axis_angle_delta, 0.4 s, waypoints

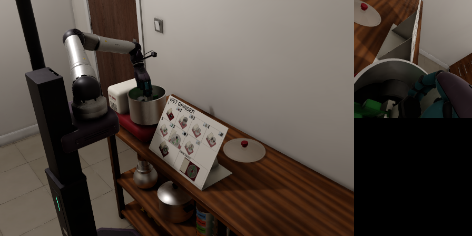R 480 212 235, -1 1 -100, -27 -96 -1, 50, tips 15 14 124, 24 80 126, 7 80 126, -9 41 62, -22 40 56. Base. Camera -463 -1246 1054, 54 68 -50, 77 -63 -3

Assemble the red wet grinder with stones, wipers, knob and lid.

position: -0.4 -0.2 0.2; rotation: -0.01 0.00 1.00 59.3; gripper: 5.0; thumb: 0.0 0.0 0.0; index: 0.0 0.0 0.0; middle: 0.0 0.0 0.0; ring: -0.1 0.0 0.3; little: 0.0 0.0 0.3
base: 0.0 0.0 0.0
